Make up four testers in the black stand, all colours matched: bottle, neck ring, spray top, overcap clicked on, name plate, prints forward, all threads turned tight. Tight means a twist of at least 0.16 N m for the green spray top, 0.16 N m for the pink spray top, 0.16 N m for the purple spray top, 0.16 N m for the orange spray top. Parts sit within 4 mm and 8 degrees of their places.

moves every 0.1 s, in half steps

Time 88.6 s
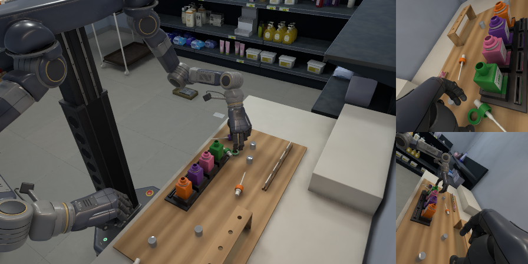C539 R448643351527594521575466557025t515519625i515574626m506544574r490540566l478539559e356606368 L526685462499600500479500598044t514483624i524424625m506424626r490460566l478461559e471651541

L500506503
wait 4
L499498501
hold
hold
L501520501499498499500
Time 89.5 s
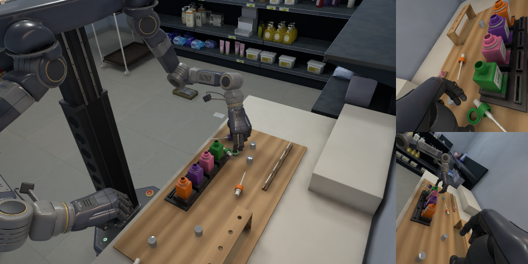C539 R448643351527594521575466557025t515519625i515574626m506544574r490540566l478539559e356606368 L526685462500600500479500598044t514483624i524424625m506424626r490460566l478461559e471651541

L501540501
L499544501
L500538503t501495500i500503500m500505500
L500522503t501494500i500504500
L500506503i500504500m500506500
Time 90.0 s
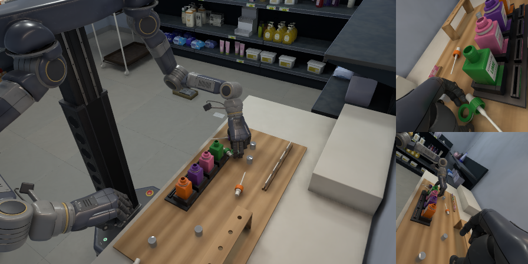C539 R448643351527594521575466557025t515519625i515574626m506544574r490540566l478539559e356606368 L526694462500600500478500598040t515481624i524426625m506426626r490460566l478461559e467653539

Lt500496500i500504500m500506500
Lt500496500i500504501m500506500
Lt500496500i500504501m500506500
Lt500495500i500505500m500506500
Lt499500500i500507500m500501500
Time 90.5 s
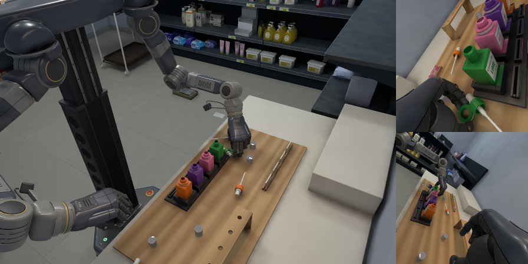C539 R448643351527594521575466557025t515519625i515574626m506544574r490540566l478539559e356606368 L526694461500600500478500598028t515476625i524432626m506434626r490460566l478461559e467653539

Li500507499m500500499
Lt500495499i500502500m500503499
Lt501487498i499502499m500506498r500500498l501499499
Lt502482496i499504498m500508497r500500497l501499497
L500498503t502482496i499506498m500508497
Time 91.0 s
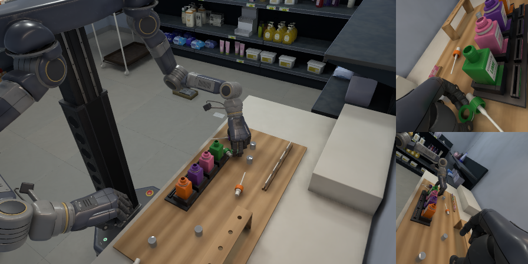C539 R448643351527594521575466557025t515519625i515574626m506544574r490540566l478539559e356606368 L526694462500600500478500598025t515476625i524435626m506435626r490460564l479461558e467653539

L499480501i499508498m500509497r500500497l501500497
L499460501r500500497e517492509
L499450501r500500497l500500498e523490511
L496446501500504500500
L492434497499518501500r500500497l500500498
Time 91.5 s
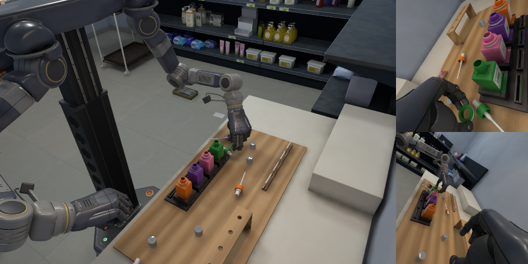C539 R448643351527594521575466557025t515519625i515574626m506544574r490540566l478539559e356606368 L526684461501600500479500598025t515475625i524435626m506435626r490460560l479460554e471651541

L484420493499530501500
L472418486500540500500t502483496r500499497l500499498
L458424477500544500500
L438450468500544500500
L428478464499538501500r499499499l500499499e528484483
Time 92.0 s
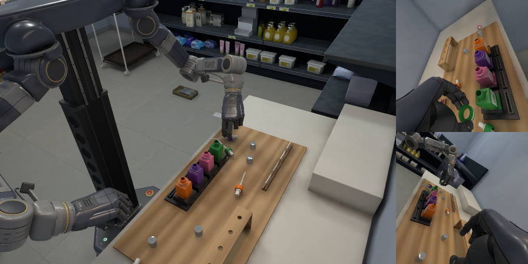C539 R448643351527594521575466557025t515519625i515574626m506544574r490540566l478539559e356606368 L516665456501600500516500599025t515475625i524435626m506435626r490459557l479459552e485644541

L444498471499528501500
L466510483500516500500
L483510494500506500500r500498499
L496504501499502501500
L500500503
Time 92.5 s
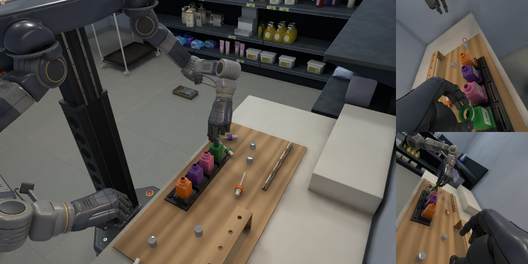C539 R448643351527594521575466557025t515519625i515574626m506544574r490540566l478539559e355606368 L508666451500600499530501595025t515475625i524435626m506435626r490457556l478459551e487643539

hold
L499502501
L499514501497500497500
L499526501497500494500
L497532503
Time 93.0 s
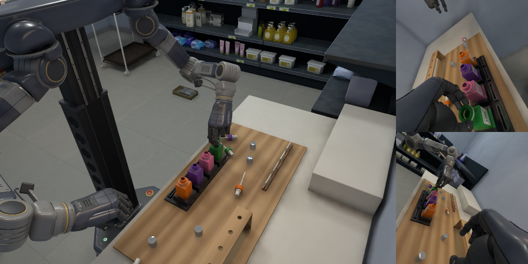C539 R448643351527594521575466557025t515519625i515574626m506544574r490540566l478539559e355606368 L508669450502600498530501595025t515475625i524435626m506435626r490457556l478459551e484645539

L497530503499500499500
L500518503
hold
hold
hold
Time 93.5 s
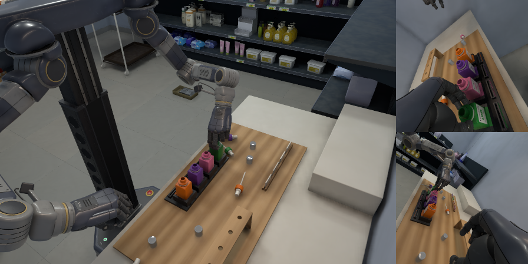C539 R448643351527594521575466557025t515519625i515574626m506544574r490540566l478539559e356606368 L508673450502600498530502595025t515475625i524435626m506435626r490457556l478459551e482646539

Lt501491498i499504499m500505498
Lt500499500i500501500m500501500
Lt500502500i500498500m500498500
Lt500502500i500497500m500497500
Lt500503500i500496500m500496500
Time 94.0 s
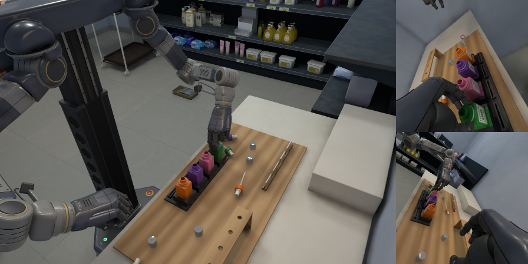C539 R448643351527594521575466557025t515519625i515574626m506544574r490540566l478539559e356606368 L508673450502600498530502595029t515478625i524433626m506433626r490457556l478459551e482646539

Lt500506500i500492500m500492500r500501502l500501501
Lt500504500r500503503l501503503
Lt500501499r500501505l501502505
Lr500501504
Li499500500l500500502
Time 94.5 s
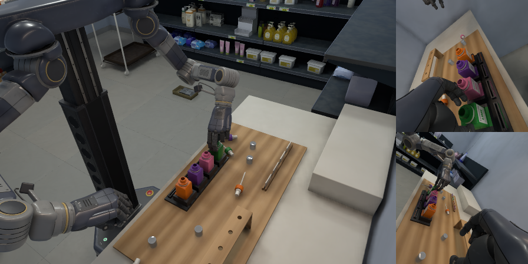C539 R448643351527594521575466557025t515519625i515574626m506544574r490540566l478539559e356606368 L508673450502600498530502595041t515481624i524425626m507425626r490459561l479461555e482646539

L501484504500498500500m500500499r500500502l500500502
L503456509500496503500r500500502
L511446526504492513500r500500502
L528456551508482526500r500500502l501500502
L543490575510474535500r500500502
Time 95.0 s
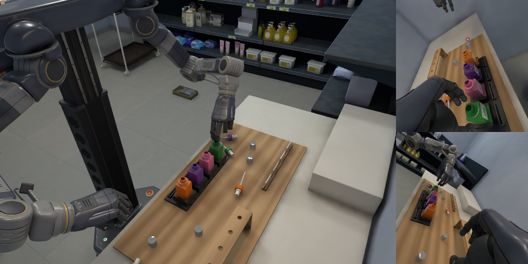C539 R448643351527594521575466557025t515519625i515574626m506544574r490540566l478539559e356606368 L511664456493600500522501598040t516481624i524425626m507425625r490459564l479461558e486643540

L554532592508468542500r500500502l500500502e487498530
L556558599507466547500e481502530
L553566597504468547500r500501501e487500521
L542560577501474535500
L524550547501484518500
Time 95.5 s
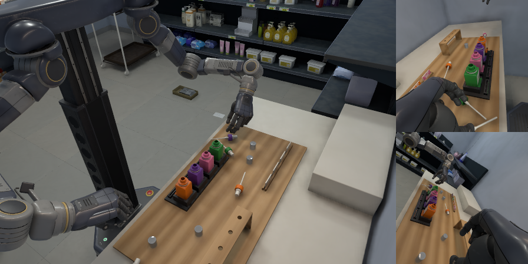C539 R448643351527594521575466557025t515519625i515574626m506544574r490540566l478539559e356606368 L523677480454589496493501600040t516481624i524425626m507425625r490460566l478461560e482644547

L510534521501494507500
hold
L500500503500500500500
hold
hold
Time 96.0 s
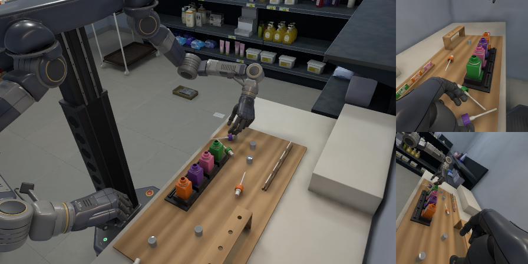C539 R448643351527594521575466557025t515519625i515574626m506544574r490540566l478539559e356606368 L524681483450587494490500599040t516481624i524425626m507425625r490460566l478461560e481644547

L499524501501498499500
L500546500
L500550500
L499544501500498500500t499497500i500506499m500504500
L497526503t499496500
